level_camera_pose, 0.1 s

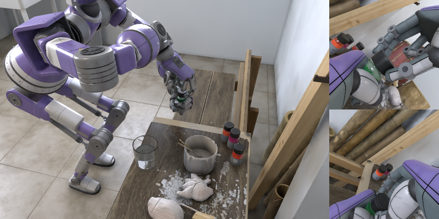R 62 567 803, 1 100 0, 87 -1 -49, 29, tips 12 23 124, 23 69 125, 5 65 125, -10 43 56. L 29 611 754, -50 0 -86, -86 0 50, 0, tips 15 -53 116, 21 -36 75, 5 -33 74, -9 -29 68. Camera 942, 0 63 78, 100 0 0
R516642451501600500587499451029t500500500i500500500m500500500r500500500 L507653439450500414414500550000t500500500i500500500m500500500r500500500

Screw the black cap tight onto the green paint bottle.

R516642451501600500587499451036t502496500i500506500m500506500r500499502 L507653438450500413413500550000t503484493i499502495m500500496r500499497
